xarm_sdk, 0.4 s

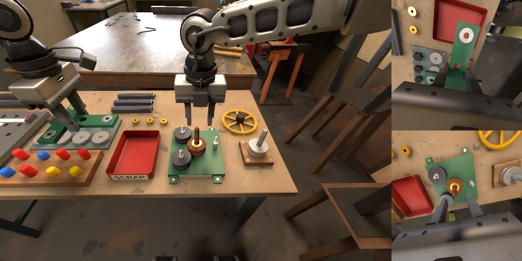R 435 -10 950, -1 0 -100, 0 -100 0, 44. L 403 287 980, 0 -1 -100, -100 -1 0, 38. Base. Head 0 46. Camera 121 1 1233, 70 0 -72, 0 -100 0
right.set_servo_cartesian([435.3, -9.8, 949.7, 180.0, 0.3, 0.1])
right.set_gripper_position(339)
left.set_servo_cartesian([403.1, 286.6, 980.5, 179.9, -0.3, -89.6])
left.set_gripper_position(291)
base.move(0.0, 0.0, 0.0)
head.move(0.0, 45.7)

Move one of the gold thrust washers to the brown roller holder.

right.set_servo_cartesian([435.7, -3.6, 949.8, 180.0, 0.2, 0.6])
left.set_servo_cartesian([394.0, 367.4, 983.2, 179.8, 0.0, -89.5])
left.set_gripper_position(213)
head.move(0.1, 45.6)
